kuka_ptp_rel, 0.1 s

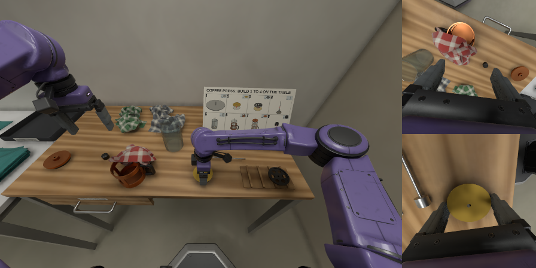R joints 100 23 77 106 -55 -94 20, 424 -9 873, 1 0 -100, -100 0 -1, 86. L joints 148 64 58 101 -12 -136 96, 440 340 1122, 0 0 -100, -18 98 0, 94. Torso joints 683. Base. Head 0 45. Camera 131 0 1403, 71 0 -71, 0 -100 0

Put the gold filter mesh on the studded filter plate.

R: PTP_REL {A1 -0.09, A2 0.07, A3 -0.09, A4 0.04, A5 -0.18, A6 0.13, A7 -0.07}
R: GRIP(82.8)
